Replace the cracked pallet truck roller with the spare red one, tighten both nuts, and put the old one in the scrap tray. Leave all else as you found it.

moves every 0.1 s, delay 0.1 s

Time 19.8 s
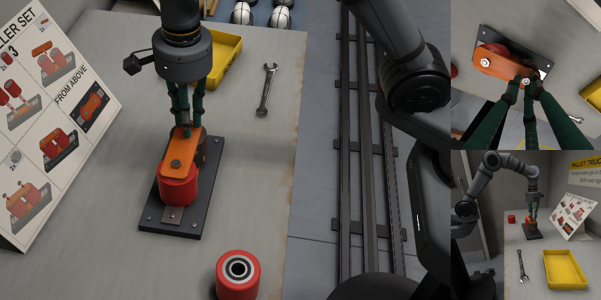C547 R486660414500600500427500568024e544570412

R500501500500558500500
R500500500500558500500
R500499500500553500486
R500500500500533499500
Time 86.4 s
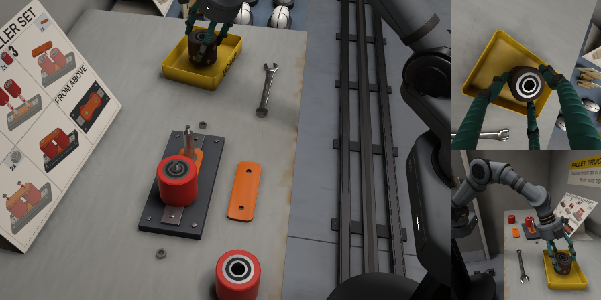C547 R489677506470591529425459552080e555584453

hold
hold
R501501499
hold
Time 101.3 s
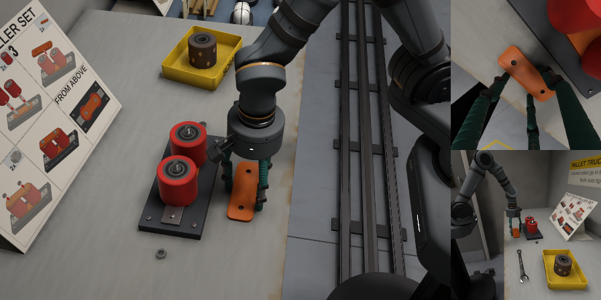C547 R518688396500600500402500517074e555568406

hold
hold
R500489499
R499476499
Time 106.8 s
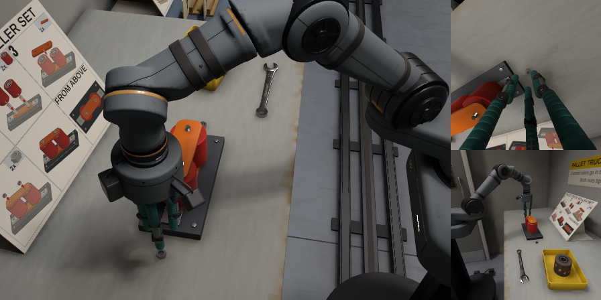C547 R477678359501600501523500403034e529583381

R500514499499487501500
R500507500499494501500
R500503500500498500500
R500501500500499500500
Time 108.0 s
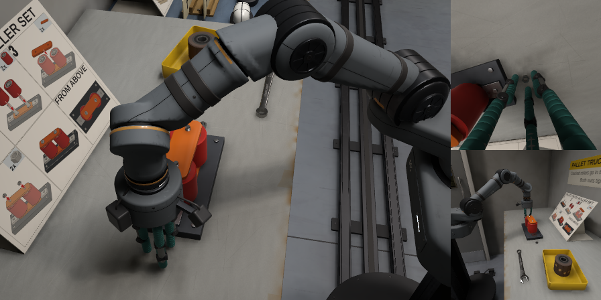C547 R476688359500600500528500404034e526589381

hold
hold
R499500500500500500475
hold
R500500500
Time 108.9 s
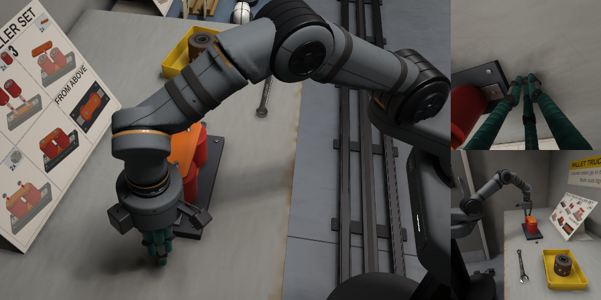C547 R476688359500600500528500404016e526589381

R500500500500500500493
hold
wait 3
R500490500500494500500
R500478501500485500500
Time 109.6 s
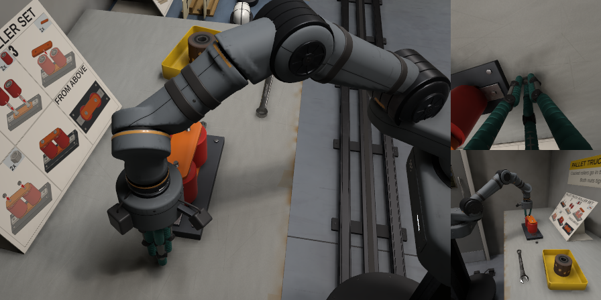C547 R476685359500600500535500406016e527588381

R501466503500471500500
R502459506500459500500
R502456512501453500500
R503457517501450499500
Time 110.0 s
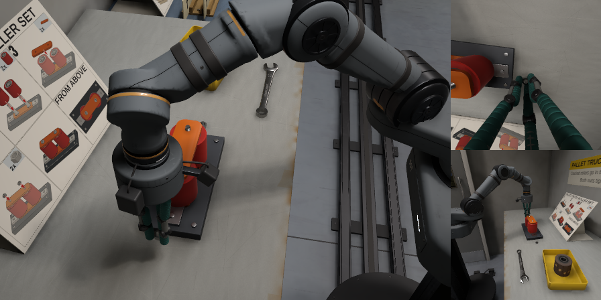C547 R477667363499600500583501445016e531580384

R505460524501450499500
R506465532501450500500
R508474539501450500500
R509484543501450499500
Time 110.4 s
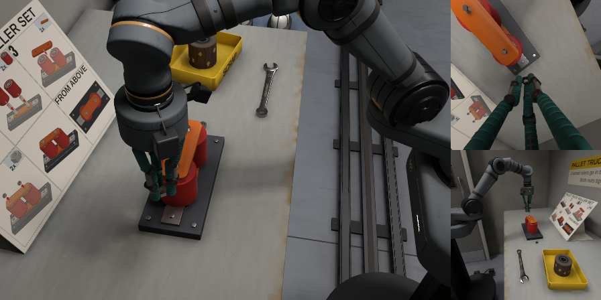C547 R479654375499600500600501509016e537572392

R508497541501454499500
R506508535500460500500
R504514520500475500500
R501516506501490500500
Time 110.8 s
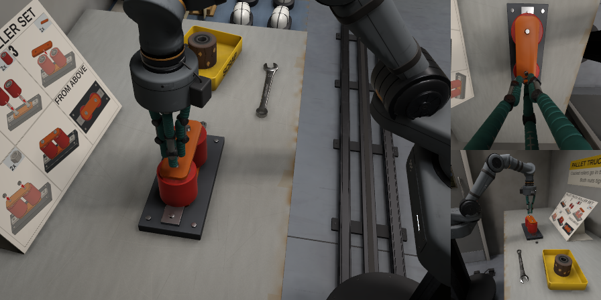C547 R482656390500600499579501562016e540571400

R500513500
R500509499
hold
R499503500
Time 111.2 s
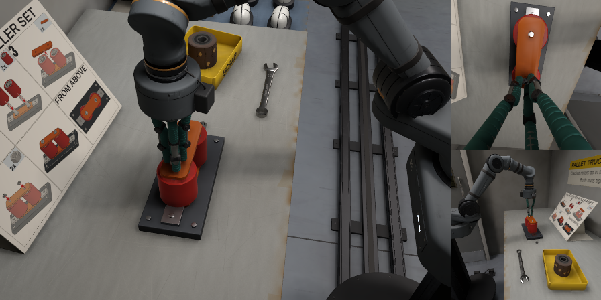C547 R482659390500600500577500563016e539572400

hold
hold
R499503500499523500500e499504503
R499503500499547500500
R499503500500555500500
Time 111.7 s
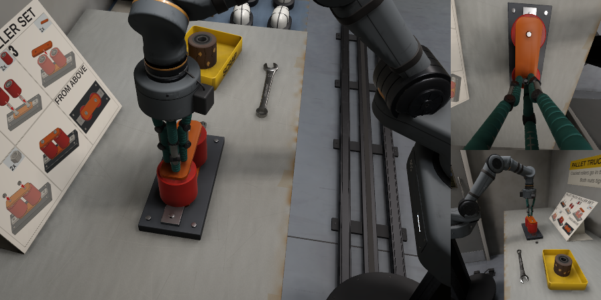C547 R482659390500600500590500543016e540573400

R499503500500555499500
R499503500499555499500
R499503500499555500500
R499503500500556500500
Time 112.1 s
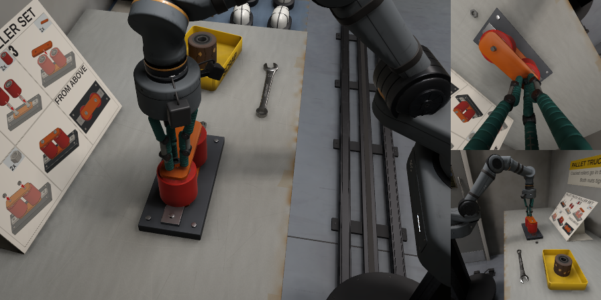C547 R482659390500600500593500462016e540572400

R499503500500556499500
R499503500499555500500
R499503500499555500500e500502502
R499503500500555500500
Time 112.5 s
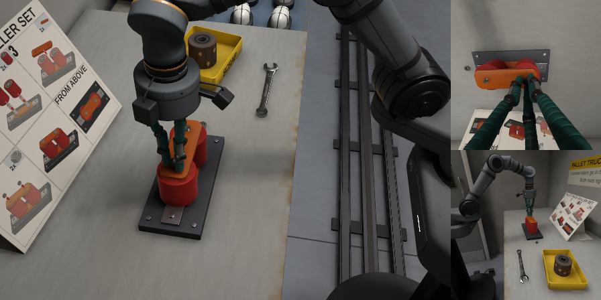C547 R482659390500600500534500406016e539572400

R499502500500556499500
R499502500500556500500
R499502500500555500500
R499502500500555500500
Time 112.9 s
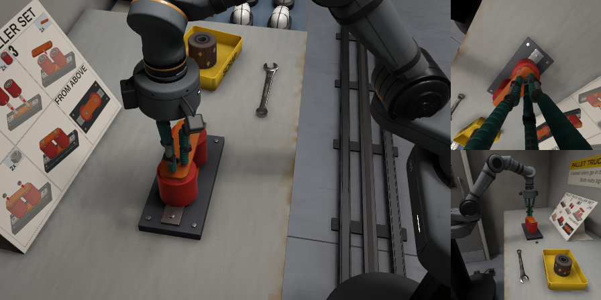C547 R482659390500600500443500418016e539571399

R499502500500556500500
R499502500500556500500e500502502
R499502500500555500500
R499501500499555500500
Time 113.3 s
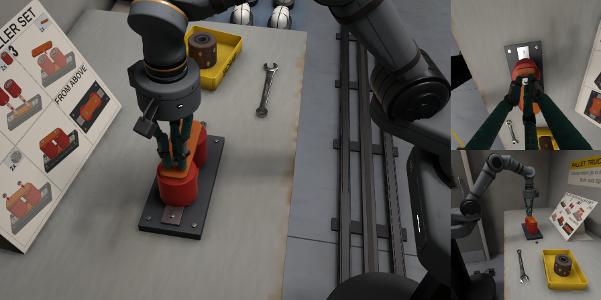C547 R482659390500600501403500477016e539571399

R499500500499556500500
R499499500500555500500
R499498500500554500500
R499497500500555500500
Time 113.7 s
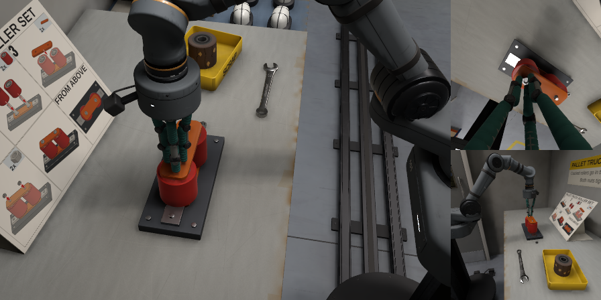C547 R482659390500600500418500558016e539570399

R499496500500551500500
R499496500500531500500
R499496500500511500500
hold
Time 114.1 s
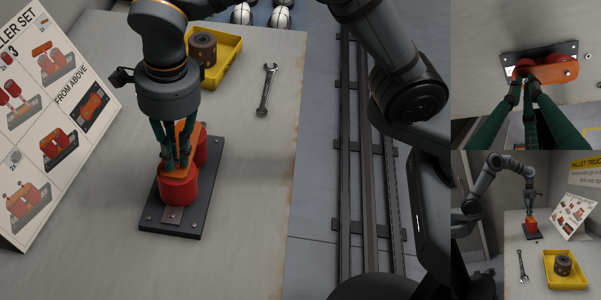C547 R482659390500600500465500594016e539570398

hold
R499496500500499501510
R499496500500499501508
hold
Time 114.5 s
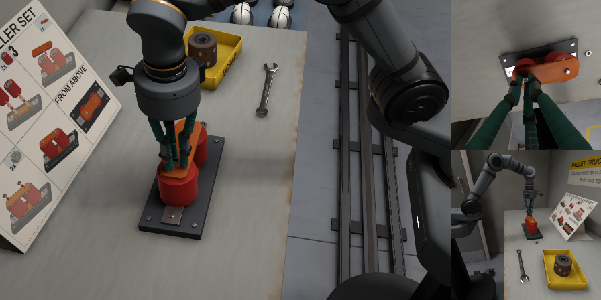C547 R482658390500600500465500594021e540570398

hold
R500501500500496499500
R501501500500476500500
R500501500500454500500
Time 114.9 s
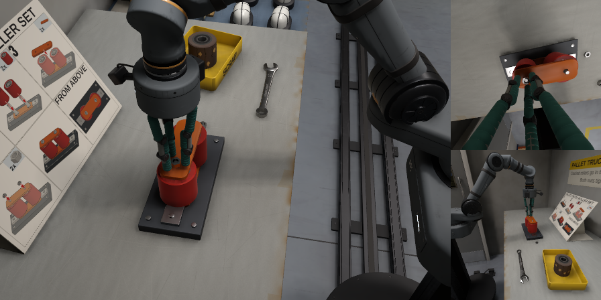C547 R482658390500600500458500591024e539570398

R500500500500445500500
R500500500500444500500
R500500500500443501500
R500500500500443501500
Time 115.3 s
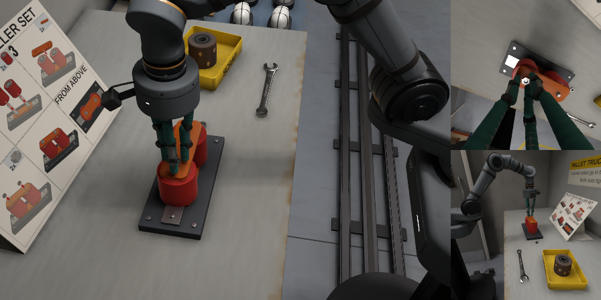C547 R482659390500600500402500519024e539570399

R500500501500443500500
R500501500500443500500
R500501499500444500500e500504503
R500500500500444500500
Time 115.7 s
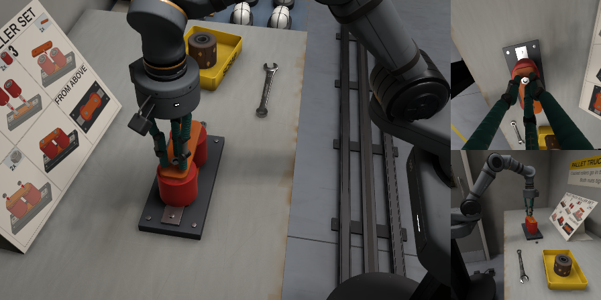C547 R482659390500600500422500437024e539571399

R500500501500443500500
R500501500500443500500
R500501499500444500500
R500500500500444500500
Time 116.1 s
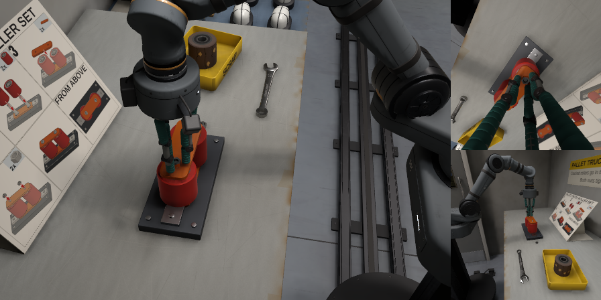C547 R482659390500600500498500400024e539572400

R500500500500443500500
R500501500500443500500
R500501500500444500500
R500500500500444500500
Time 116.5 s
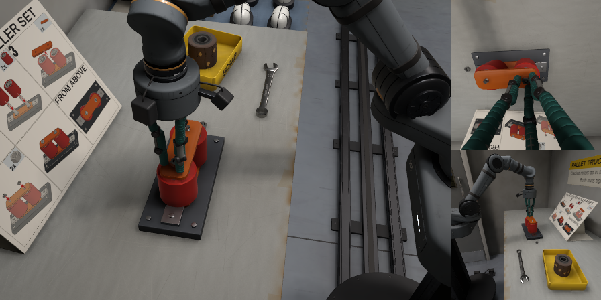C547 R482659390500600500575500434024e539572400

R500500500500443500500
R500500500500443500500
R500500500500444501500
R500501500500443501500
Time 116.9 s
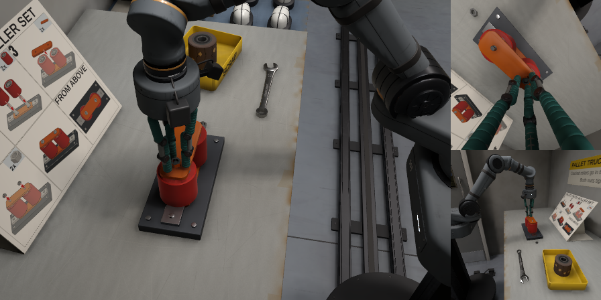C547 R482659390500600500600500505024e540572400

R500501500500443500500
R500500500501447500486
R500500500501468500500
R500500500500489500500
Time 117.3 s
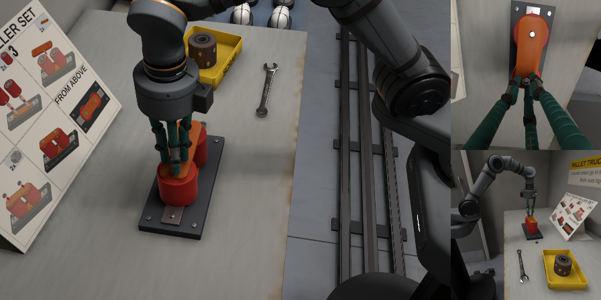C547 R482659390500600500564500577017e539572400

hold
hold
R499500500500501500493
R499500500500501500504e501503502
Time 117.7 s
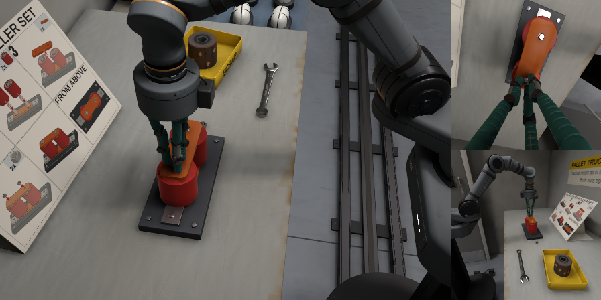C547 R482660390500600500563500577016e539572400

hold
hold
hold
hold
hold
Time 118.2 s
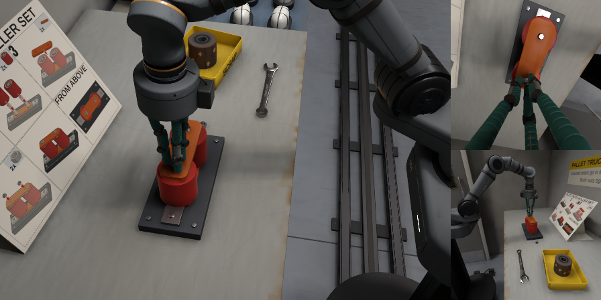C547 R482660390500600500564500577016e539573400

R499500500500524500500
R499500500500549500500
R499500500500558500500
R499500500500559500500
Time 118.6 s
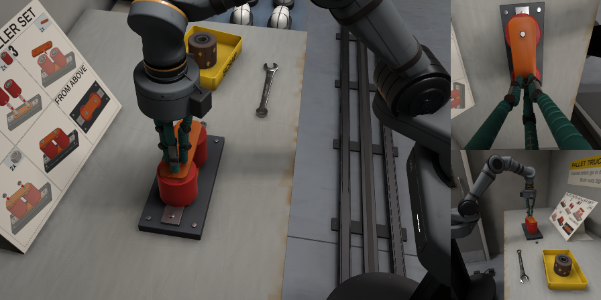C547 R482660390500600500596500529016e539573400

R499500500500559500500
R499500500500559500500
R499500500500558500500e500503502
R499500500500558500500
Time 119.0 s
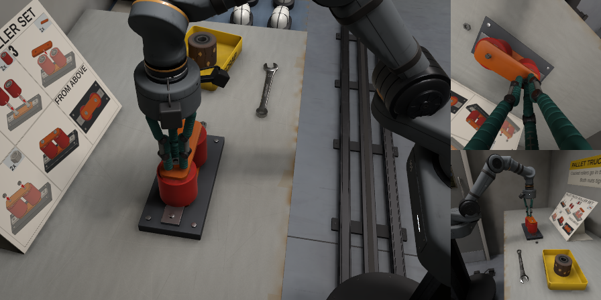C547 R482660390500600501576500435016e539573400

R499500500499559500500
R499500500499559500500
R499500500500558500500
R499500500500558500500
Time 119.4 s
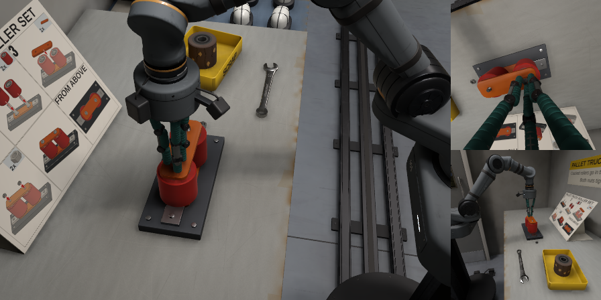C547 R482660390500600500507500400016e539572400

R499500500500558500500
R499500500500558500500
R499500500500558500500
R499500500500558500500
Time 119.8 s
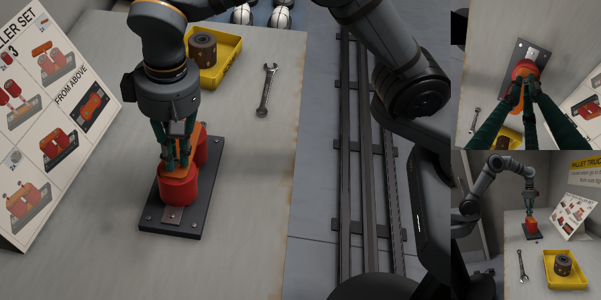C547 R482660390500600500427500432016e539572399

R499500500500558500500
R499500500500558500500
R499500500500558500500e501501501
R499500500500558500500
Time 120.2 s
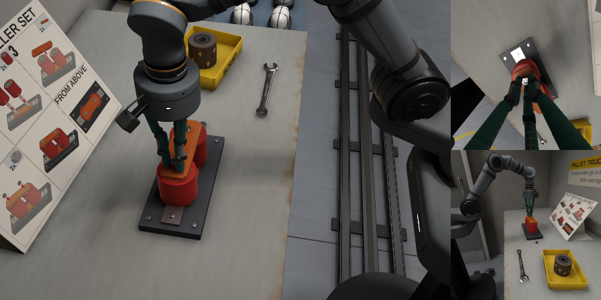C547 R482660390500600500403500525016e539571399

R499500500500558500500
R499500500500558500500
R499500500500558500500
R499500500500554500510
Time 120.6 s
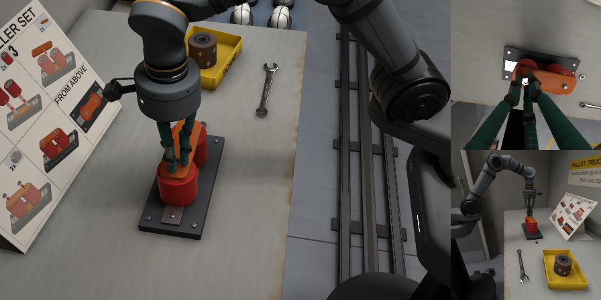C547 R482660390500600500458500591016e539570398

R499500500500533500508
R499500500500511500500
hold
hold
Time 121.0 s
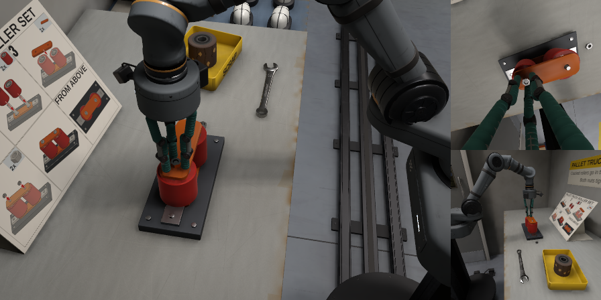C547 R482660390500600500477500597024e539570398

hold
R500500500500475500500
R500500500500450500500
R500500500500442500500
R501500500500442500500
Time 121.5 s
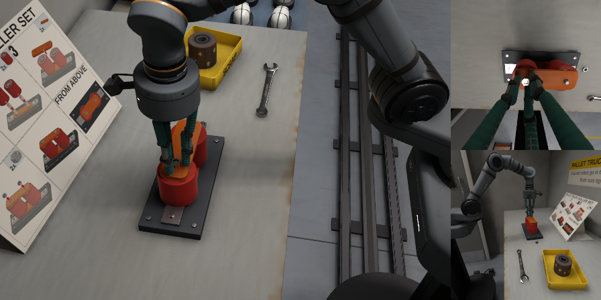C547 R482660390500600500419500558024e539570398

R501500500500442500500
R500500500500442500500
R500500500500442500500e500504504
R500500500500442501500
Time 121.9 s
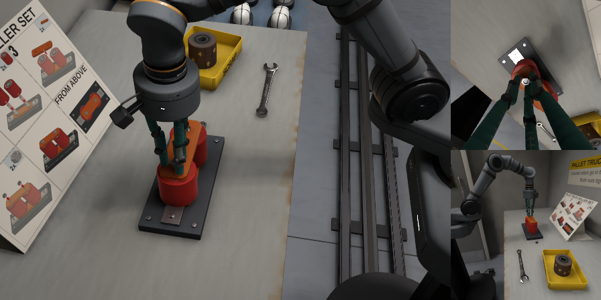C547 R482660390500600500404500473024e539571399

R500500501500442501500
R500500500500442500500
R499500499500442500500
R500500500500442500500
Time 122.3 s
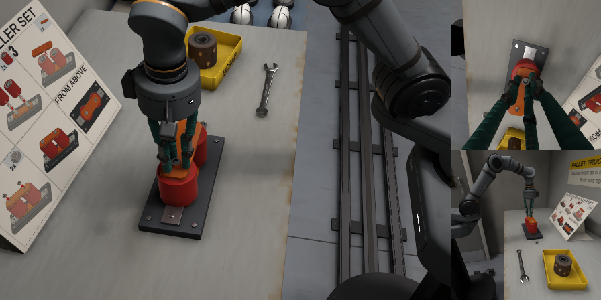C547 R482660390500600500460500408024e539572400

R500500501500443500500
R500500500500442500500
R500500500500442500500
R500500500500442500500
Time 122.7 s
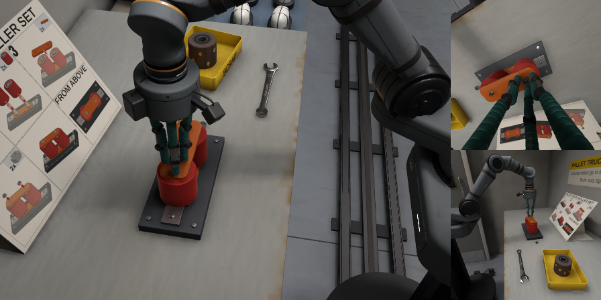C547 R482660390500600500536500407024e539572400

R500500500500442500500
R500500500500442500500
R500500500500442500500
R500500500500442501500
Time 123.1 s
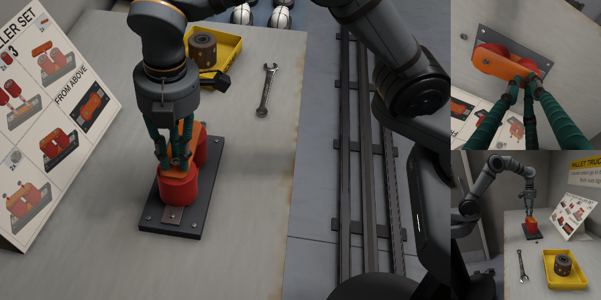C547 R482660390500600500598500481024e539572400

R500500500500442501500e501503502
R501500500501442500500
R500500500501442500500
R500500499500446500486
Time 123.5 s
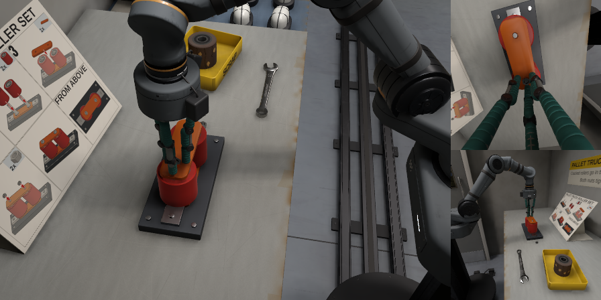C547 R482660390500600500577500564024e539573400

R500500500500467500500
hold
R500500500500499500500
hold
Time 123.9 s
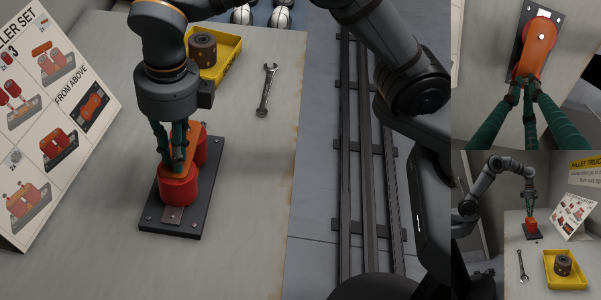C547 R482660390500600500563500577016e539573400

hold
R499500500500500500494
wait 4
R499500500500525500500
R499500500500550500500
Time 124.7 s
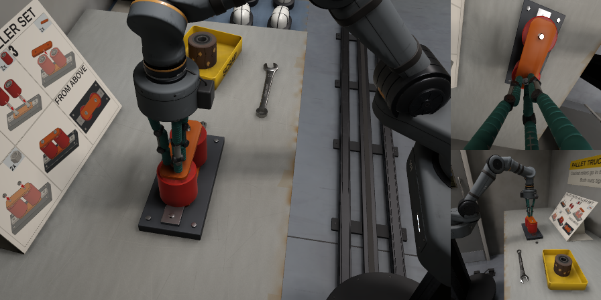C547 R482660390500600500567500574016e539573400

R499500500500558500500
R499500500500558500500
R499500500500558500500e500503502
R499500500500558500500
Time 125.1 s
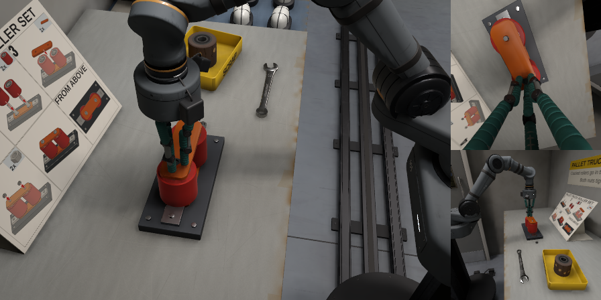C547 R482660390500600500599500484016e539573400

R499500500499558500500
R499500500499558500500
R499500500500558500500
R499500500500558500500
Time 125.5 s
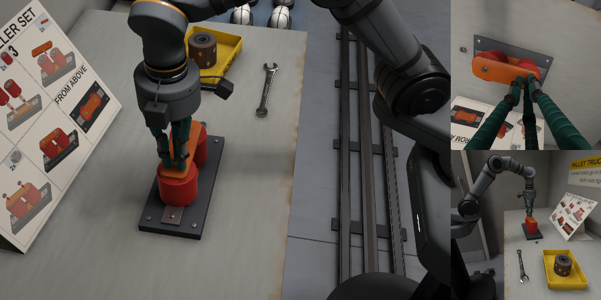C547 R482660390500600500550500413016e539572400

R499500500500558500500
R499500500500558500500
R499500500500558500500
R499500500500558500500
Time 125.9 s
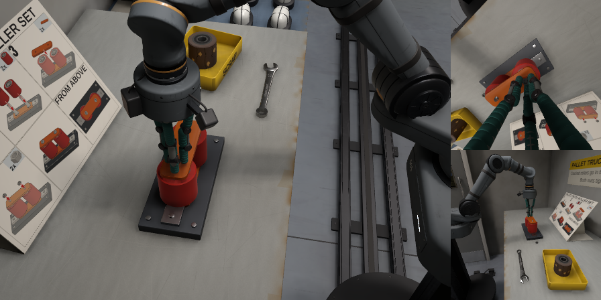C547 R482660390500600500474500403016e539572399

R499500500500558500500
R499500500500558500500e501502502
R499500500500558500500
R499500500500558500500
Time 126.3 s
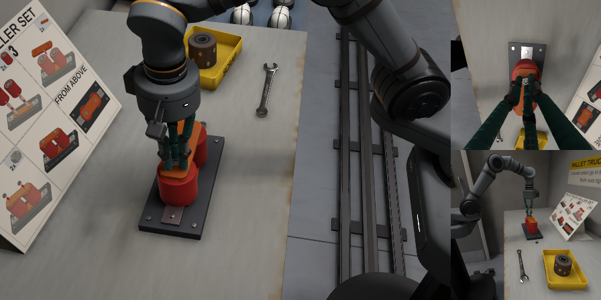C547 R482660390501600500405501470016e539572399

R499500500500558500500
R499500500500558500500
R499500500500558500500
R499500500500558500500
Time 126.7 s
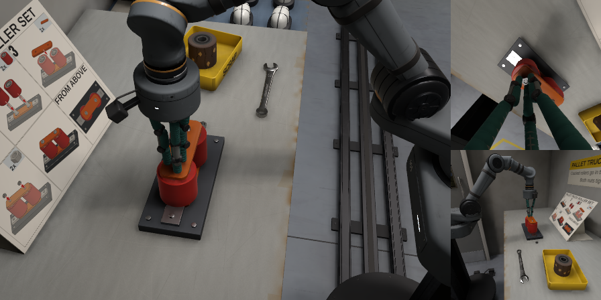C547 R482660390500600500417500556016e539571399

R499500500500558500500
R499500500500554500510
R499500500500533500508
R500501500500511500500
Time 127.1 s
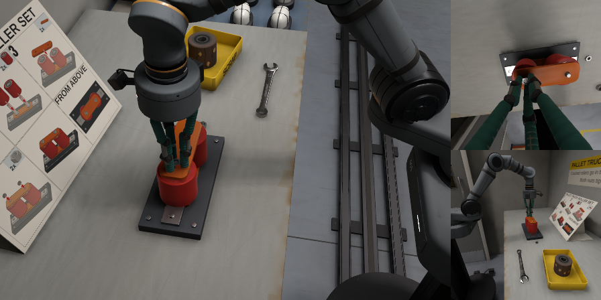C547 R482660390500600500475500597024e539570398

hold
R500500500
hold
hold
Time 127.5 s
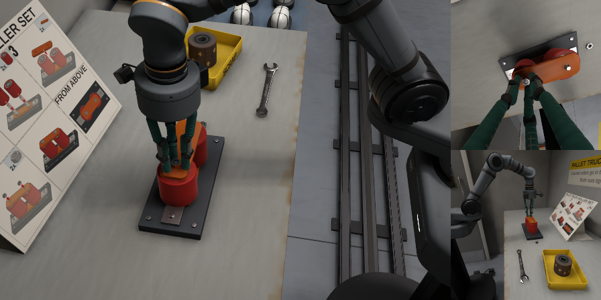C547 R482660390500600500477500597024e539570398

hold
R501500500500475500500
R500500500500450500500
R500500500500443500500
R500500500500442500500e501503503
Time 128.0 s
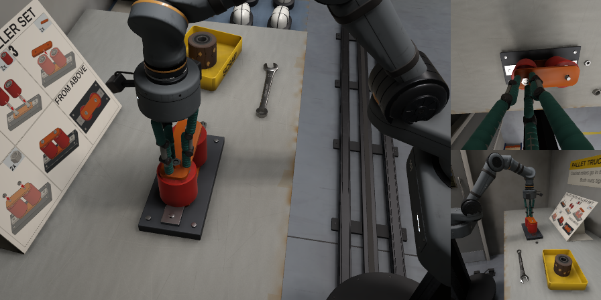C547 R482660390500600500434500575024e539570398

R500500500500442500500
R500500501500442500500
R500500500500442501500
R500500500500442501500
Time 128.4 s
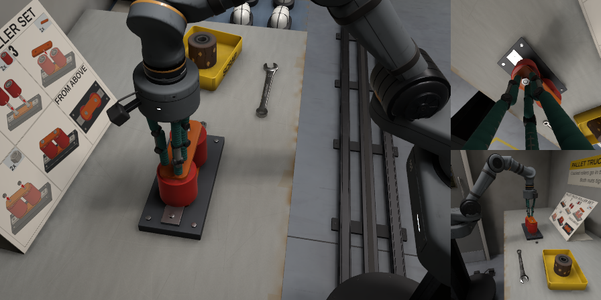C547 R482660390500600500401500485024e539571399

R500500500500442500500
R500500500500442500500
R500500500500442500500
R500500500500442500500
